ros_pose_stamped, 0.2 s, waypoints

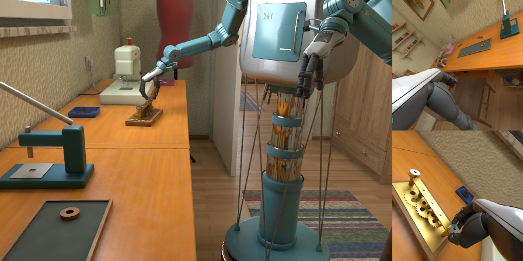R 250 -587 83, 0 0 -100, 84 -53 0, 18, tips 15 30 124, 24 64 125, 6 63 125. L 406 319 270, 0 0 -100, -98 -20 0, 96, tips 15 12 123, 21 -106 124, 4 -106 125. Base. Camera 1171 758 413, -64 -71 -29, -75 66 2
right_pose: {position: {x: 0.2505, y: -0.5866, z: 0.0834}, orientation: {x: -0.876, y: -0.482, z: 0.000, w: 0.001}}
right_gripper: {position: 0.0183}
right_thumb: {thumb_x: 0.0145, thumb_y: 0.0302, thumb_z: 0.1243}
right_index: {index_x: 0.0236, index_y: 0.0642, index_z: 0.1252}
right_middle: {middle_x: 0.0061, middle_y: 0.0628, middle_z: 0.1252}
left_pose: {position: {x: 0.4061, y: 0.3188, z: 0.2695}, orientation: {x: -0.773, y: 0.634, z: -0.001, w: 0.000}}
left_gripper: {position: 0.0960}
left_thumb: {thumb_x: 0.0152, thumb_y: 0.0120, thumb_z: 0.1231}
left_index: {index_x: 0.0212, index_y: -0.1056, index_z: 0.1242}
left_middle: {middle_x: 0.0041, middle_y: -0.1062, middle_z: 0.1253}
base: {forward: 0.0000, left: 0.0000, turn_left: 0.000}

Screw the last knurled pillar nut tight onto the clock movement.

right_pose: {position: {x: 0.2513, y: -0.5871, z: 0.0830}, orientation: {x: -0.960, y: -0.281, z: 0.000, w: 0.001}}
right_gripper: {position: 0.0033}
right_thumb: {thumb_x: 0.0158, thumb_y: 0.0416, thumb_z: 0.1212}
right_index: {index_x: 0.0231, index_y: 0.0606, index_z: 0.1242}
right_middle: {middle_x: 0.0057, middle_y: 0.0577, middle_z: 0.1235}
left_pose: {position: {x: 0.4066, y: 0.3184, z: 0.2696}, orientation: {x: -0.769, y: 0.639, z: 0.000, w: 0.003}}
base: {forward: 0.0005, left: 0.0004, turn_left: 0.000}
